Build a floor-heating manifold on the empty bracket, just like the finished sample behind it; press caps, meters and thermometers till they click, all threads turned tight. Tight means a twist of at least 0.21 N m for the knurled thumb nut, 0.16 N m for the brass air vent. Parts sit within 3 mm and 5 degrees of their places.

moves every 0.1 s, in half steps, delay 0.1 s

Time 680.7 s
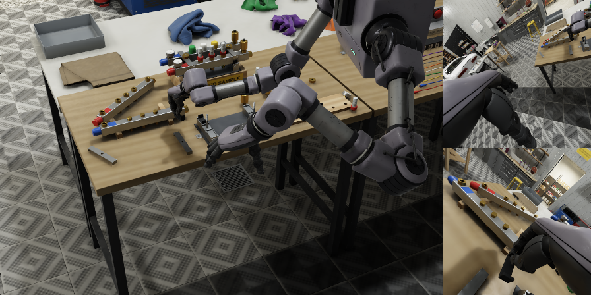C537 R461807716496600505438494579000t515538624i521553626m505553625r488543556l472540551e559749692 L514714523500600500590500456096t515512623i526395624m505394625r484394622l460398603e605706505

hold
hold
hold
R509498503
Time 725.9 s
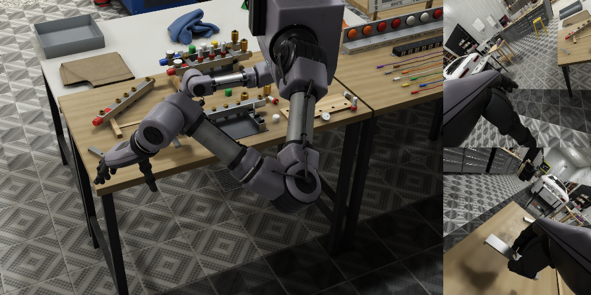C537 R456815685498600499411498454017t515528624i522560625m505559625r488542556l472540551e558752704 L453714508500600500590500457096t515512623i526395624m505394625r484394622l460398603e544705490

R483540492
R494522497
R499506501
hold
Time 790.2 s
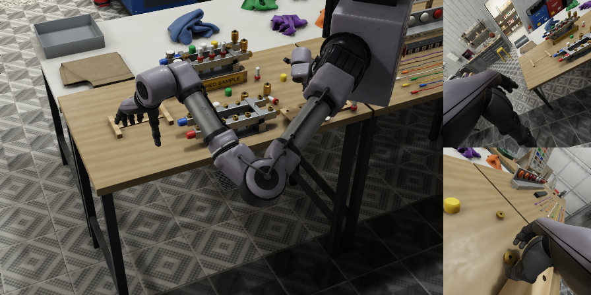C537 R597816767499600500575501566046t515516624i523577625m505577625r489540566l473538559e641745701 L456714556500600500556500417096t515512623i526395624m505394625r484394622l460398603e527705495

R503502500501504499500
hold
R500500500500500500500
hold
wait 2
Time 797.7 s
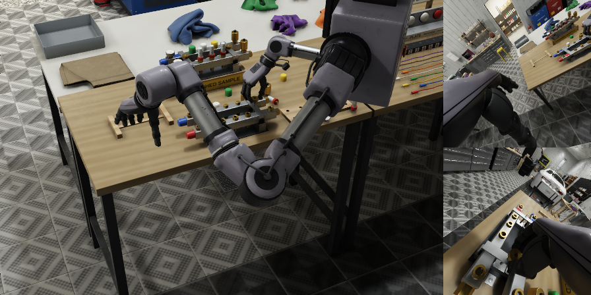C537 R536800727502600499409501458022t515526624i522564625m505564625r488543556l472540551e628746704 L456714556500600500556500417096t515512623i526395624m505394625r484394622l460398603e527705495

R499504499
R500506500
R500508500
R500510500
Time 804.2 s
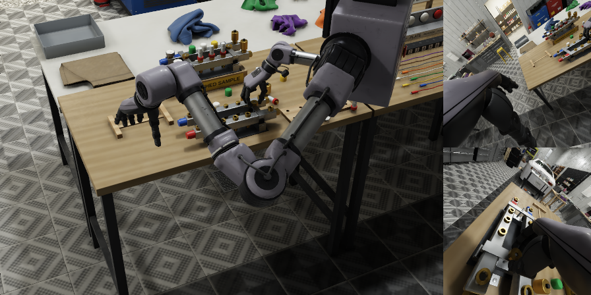C537 R536805727501600499404501473022t514528624i522565626m505565625r488541558l473538554e630749698 L456714556500600500556500417096t515512623i526395624m505394625r484394622l460398603e527705495

R500500500503606500500t502513496m500494498r500501499
R500500500503604500500t502512497i499492498r500501499l500501499
R500500500501604499500m500495498l500501499
R500500500501604499500t502514496i499491497m500494497
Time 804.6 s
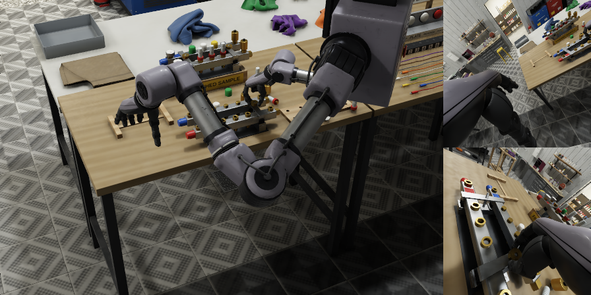C537 R535805727500600499411500546022t515527624i522565626m505565625r488542556l472539551e628756677 L456714556500600500556500417096t515512623i526395624m505394625r484394622l460398603e527705495

R500500500501606499500
R500500500503604497500
R500500500503606497500t502517495i499489497m500493498
R500500500501602499500t502519494m500492497
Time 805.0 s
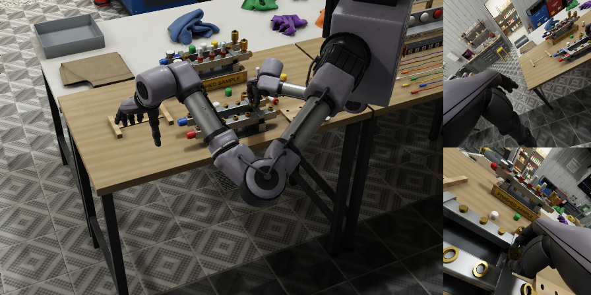C537 R535805727499600499476501597022t515527624i522565625m505565625r488543556l472540551e613758663 L456714556500600500556500417096t515512623i526395624m505394625r484394622l460398603e527705495

R501500501500604497500t502520494i499488497
R500500500500604497500t501515496i499491498m500494498
R500500500500604497500t500505499i500497499m500498500
R500498500500592497500t501500500i500501500m500501500
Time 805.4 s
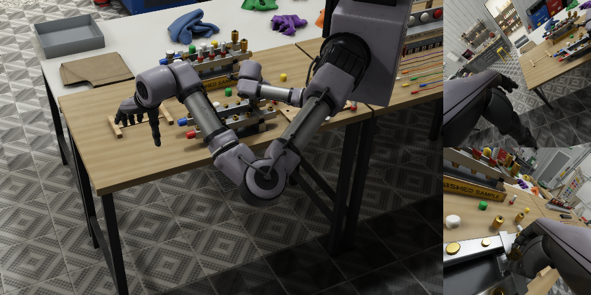C537 R535805727499600500548501588022t515527624i522564626m505564625r488543556l472540551e595756665 L456714556500600500556500417096t515512623i526395624m505394625r484394622l460398603e527705495

R500498500500520497500t501499500
R500500500499446499500i500501500m500501500
R504502496499406499500t500499500i500501500
R501500499500398500500t500497500i500503500m500503500
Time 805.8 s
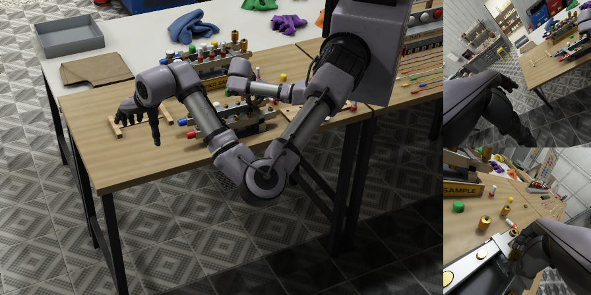C537 R535805728499600500563500578026t516525624i522566626m505567625r488543556l472540551e590755667 L456714556500600500556500417096t515512623i526395624m505394625r484394622l460398603e527705495

R500500500500394500500t500494500i501507500m500506500r500499503l500499502
R501500499500394500500t500496500r500499505l501498505
R501500499501398501500r500499506l501498506
R500500497500396503500i500501500r500499506l500499505
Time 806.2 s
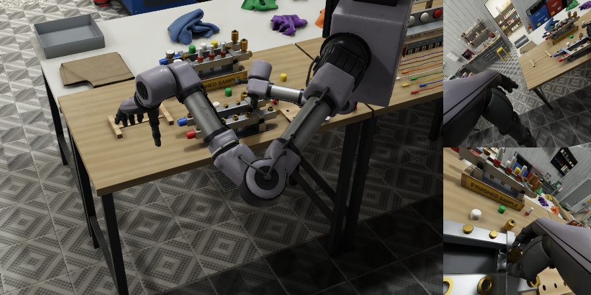C537 R535805727500600499493501600036t515521624i523572626m505572625r488542558l473539553e608758663 L456714556500600500556500417096t515512623i526395624m505394625r484394622l460398603e527705495

R500500500499398501500r500499505l500500504
R500498500499396501500
R500498500499396501500r500499502
R501500501499398501500
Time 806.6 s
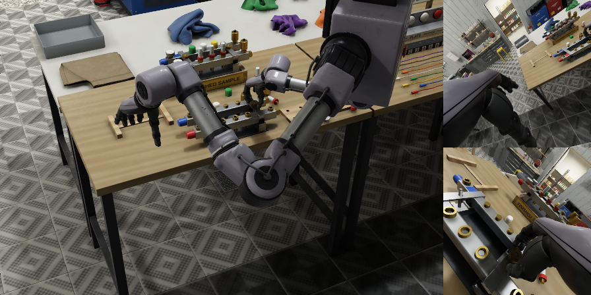C537 R535805727501600500434501575038t515520624i523573626m505573625r489541565l473538559e625757672 L456714556500600500556500417096t515512623i526395624m505394625r484394622l460398603e527705495

R500500500499398501500
R501498501499396501500
R501498501497396500500
R499498501497398500500t500502500i500497500m500498500
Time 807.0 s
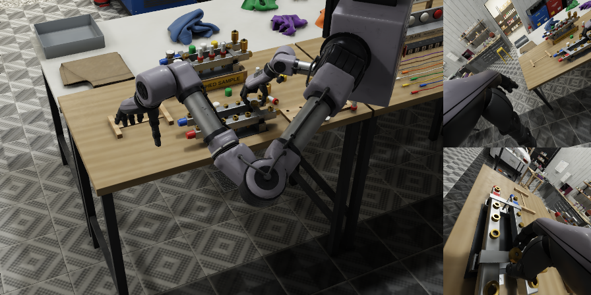C537 R536805727501600501400501500038t515520624i523573626m505573625r489540566l473538559e632751692 L456714556500600500556500417096t515512623i526395624m505394625r484394622l460398603e527705495

R500498500497394500500t500505500i499494500m500495500
R500498500497396500500i499494500m500495500
R499498501496396499500t500505500i499493500m500495500
R499496501496402499500t500504500m500495500
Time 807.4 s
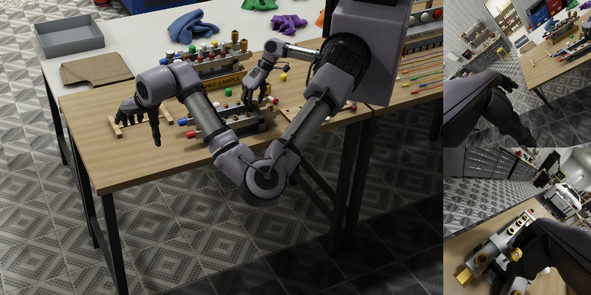C537 R536805727500600502427501432029t515524624i522568626m505568625r489540566l473538559e621747705 L456714556500600500556500417096t515512623i526395624m505394625r484394622l460398603e527705495

R500496500497440500500t500504500i500498499m500500499
R501498499499474499500t500504499i500495498m500499499
Rt500511497i499491497m500495498r500501498l500500498
Rt502518494i499488497m500491497r500500497
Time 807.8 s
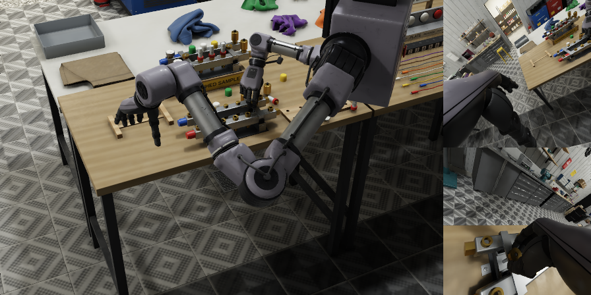C537 R536805727500600500465500406025t515526625i522566626m505567625r489540566l473538559e607746706 L456714556500600500556500417096t515512623i526395624m505394625r484394622l460398603e527705495

R499500501499508499500t502520494m500491497r500500497l500500497
R499500501500542500500i499489497r500500497
R500500500500580500500r500500497l500500498
R500500500500598500500r500500497l500500498
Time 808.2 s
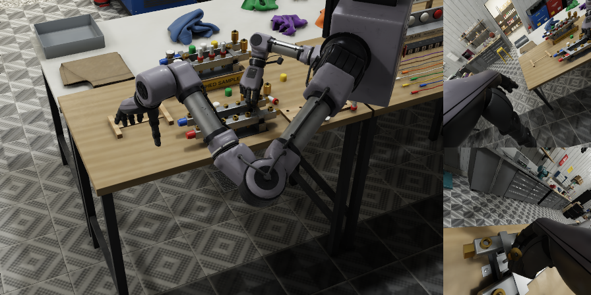C537 R536805727501600500454500411022t515528624i522565625m505565624r489540562l473538556e610746707 L456714556500600500556500417096t515512623i526395624m505394625r484394622l460398603e527705495

R500500500501602501500r500500497l500500498
R500500500501606501500
R500500500501604501500t503519494r500501498l500501498
R499500501501606501500
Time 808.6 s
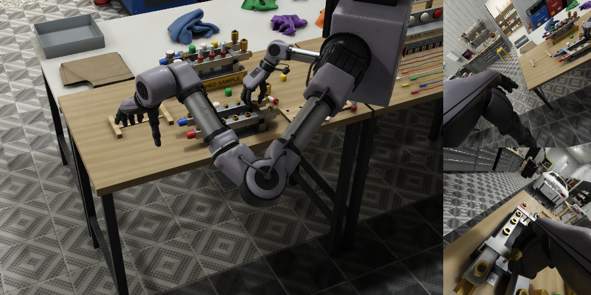C537 R536805727501600500407501464022t515528624i522565625m505565625r489540559l473538554e628748701 L456714556500600500556500417096t515512623i526395624m505394625r484394622l460398603e527705495

R499500501501604501500
R500500500501602501500r500501498l500501498
R500500500503602500500
R500500500501604499500
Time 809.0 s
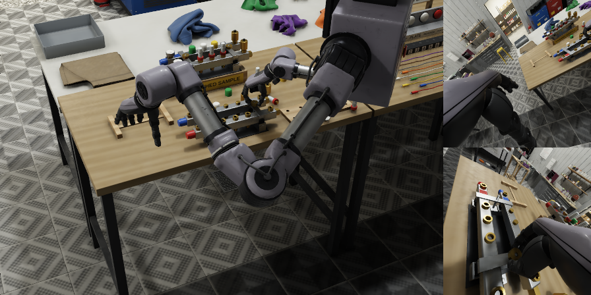C537 R535805727500600498404501529022t516528624i522565625m505565625r488541557l473539552e630755682 L456714556500600500556500417096t515512623i526395624m505394625r484394622l460398603e527705495

R500500500501606499500
R500500500503604497500
R500500500503602497500
R500500500501604499500
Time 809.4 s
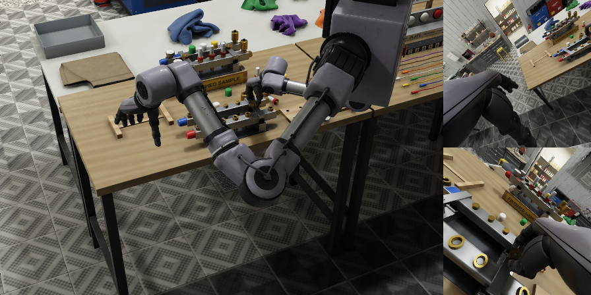C537 R535805727499600499458501591022t516528624i522565626m505565625r488542556l472540551e618758665 L456714556500600500556500417096t515512623i526395624m505394625r484394622l460398603e527705495

R501500501501604499500
R501500501500604497500
R500500500500606497500t501515496i499491498m500494498r500501500
R500500500500604497500t500505499i500497499m500498499
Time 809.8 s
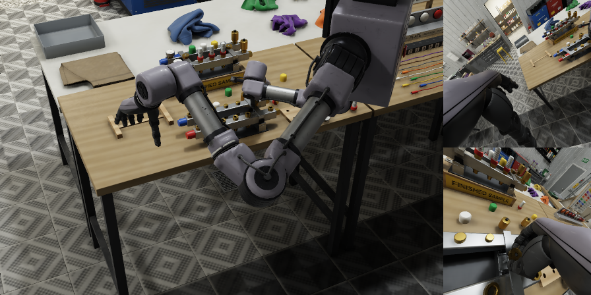C537 R535805727498600500522501598022t516528624i522565625m505564625r488542556l472540551e600757663 L456714556500600500556500417096t515512623i526395624m505394625r484394622l460398603e527705495

R500500500500590497500t501500500i500501500m500501500r500499500
R500500500499520499500t501500500r500499500
R501500499499444499500t501500500i500501500m500501500
R503502497499404499500t500499500i500501500
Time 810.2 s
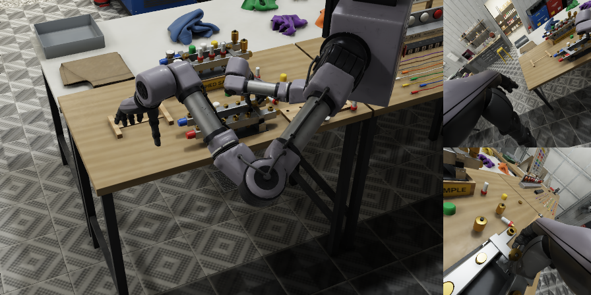C537 R535805728499600501574500567025t516526624i522566626m505567625r488542556l472540551e587754669 L456714556500600500556500417096t515512623i526395624m505394625r484394622l460398603e527705495

R501500499499396499500t499497500i500503500m500502500
R500500500500396500500t499494500i501507500m500506500r500499503l500499502
R501500499501396501500m500505500r500499505l500499504
R501500499501396501500t500498500i500503500r500499507l500499504
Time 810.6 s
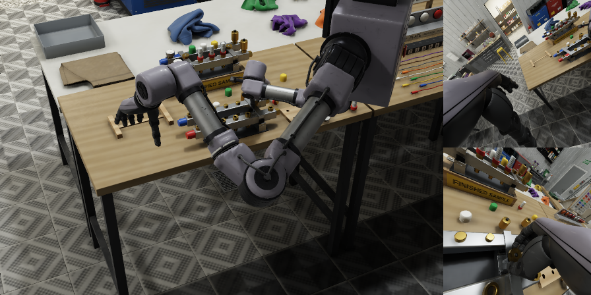C537 R535805727500600499512501599032t515523624i523570626m505569625r488541556l472539551e604758663 L456714556500600500556500417096t515512623i526395624m505394625r484394622l460398603e527705495

R501500499500398500500m500501500r500499506l500499505
R500498500500396500500r500500505l500499505
R500498500499396501500r500500503
R500498500499394501500
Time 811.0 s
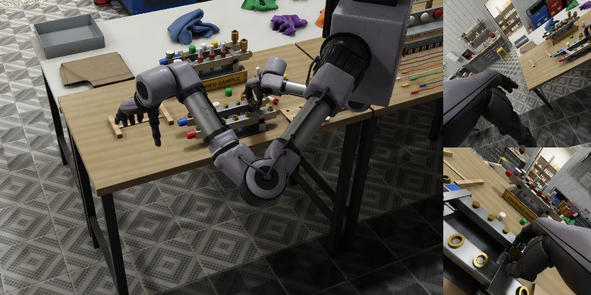C537 R535805727501600500442501581037t515521624i523573626m505572625r489540564l473538558e621758668 L456714556500600500556500417096t515512623i526395624m505394625r484394622l460398603e527705495

R501500501499394501500
R500498500497394503500
R500498500497398503500
R501498501499396501500
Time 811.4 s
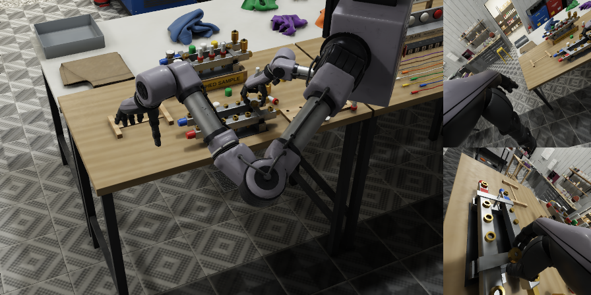C537 R536805727501600500402501519037t515521624i523573626m505572625r489540566l473538559e631753687 L456714556500600500556500417096t515512623i526395624m505394625r484394622l460398603e527705495

R501498501497396500500t500502500i500497500m500499500
R500498500497396500500t500505500i499494500m500496500
R499498501497396500500i499494500m500496500
R499498501497394500500t500504500i499494499m500496500
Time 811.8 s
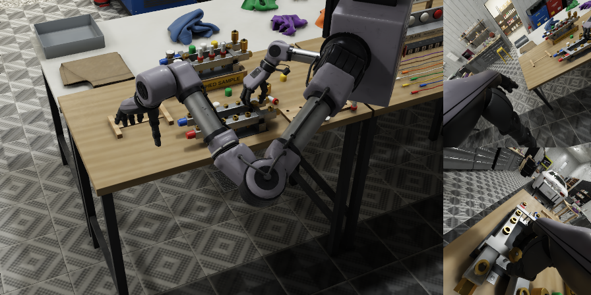C537 R536805727501600501415501448033t515523624i523570626m505571625r489540566l473538559e625747703 L456714556500600500556500417096t515512623i526395624m505394625r484394622l460398603e527705495

R499496501497402500500t500504500i500498499m500496500
R499496499497436500500t500504500m500496500
R500498500499476499500t500503499i500497499m500499499
Rt500510497i499493498m500497498r500500498l500500498
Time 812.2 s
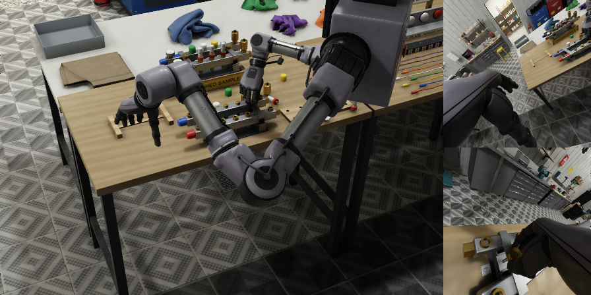C537 R536805727499600500463500407026t516526625i522567625m505566625r489540566l473538559e607746706 L456714556500600500556500417096t515512623i526395624m505394625r484394622l460398603e527705495

Rt501513496i499491498m500496498r500500497
R500498500499506499500r500500497l500500497
R500500500500540500500m500495499r500500497
R500500500500580500500r500500497l500500498
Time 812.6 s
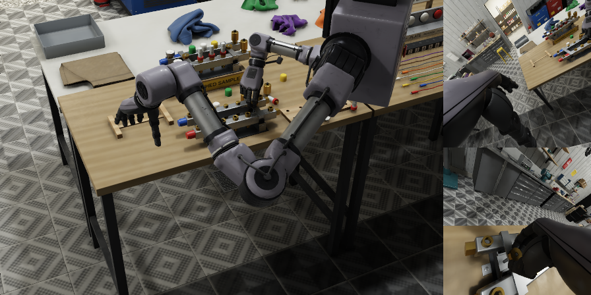C537 R536805727501600500463500407023t515528624i522566625m505566624r489540563l473538557e607746706 L456714556500600500556500417096t515512623i526395624m505394625r484394622l460398603e527705495

R501500499500598500500r500500497l500500498
R499500499500604500500t502514496i499491498m500494498r500500497l500500498
R499500499501604501500t502516496i499490498r500501497l500501498
R499500499501606501500t503518495i499489497m500493497l500501498
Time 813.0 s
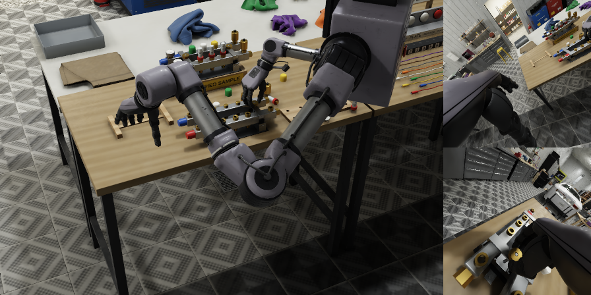C537 R536805727501600500421501439023t515528624i522566625m505566625r489540560l473538555e624747704 L456714556500600500556500417096t515512623i526395624m505394625r484394622l460398603e527705495

R500500500501606501500r500501498l500501498
R500500500501604501500r500501499
R500500500503602500500r500501499l500501499
R500500500503604500500
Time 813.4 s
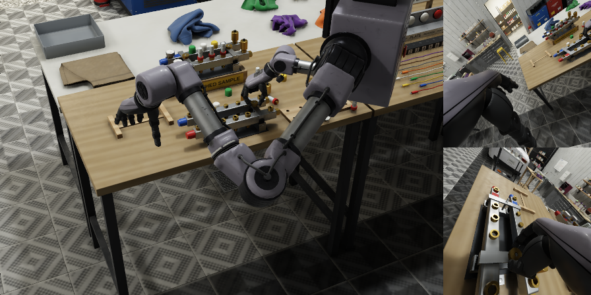C537 R536805727500600498402501520022t515528624i522565625m505565624r488542557l473539552e631753688 L456714556500600500556500417096t515512623i526395624m505394625r484394622l460398603e527705495

R499500501503604500500
R499500501501606499500
R499500501503604497500
R499500501503602497500
